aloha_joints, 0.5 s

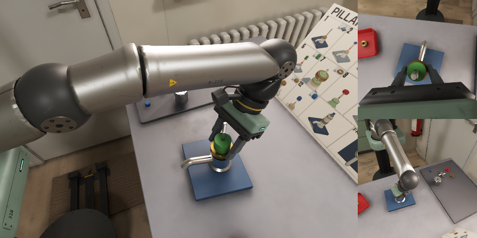R joints 6 71 13 32 -18 103 -12, 674 -57 101, -43 -10 -90, -22 98 0, 54. Torso joints 481. Base. Camera 527 -292 530, 13 63 -76, 95 -31 -9
[0.109, 1.237, 0.227, 0.560, -0.315, 1.803, -0.210, 0.49, 0.481, 0.000, 0.000, 0.000]

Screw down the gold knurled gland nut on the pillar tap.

[0.107, 1.233, 0.227, 0.570, -0.321, 1.795, -0.223, 0.63, 0.481, 0.000, 0.000, 0.000]
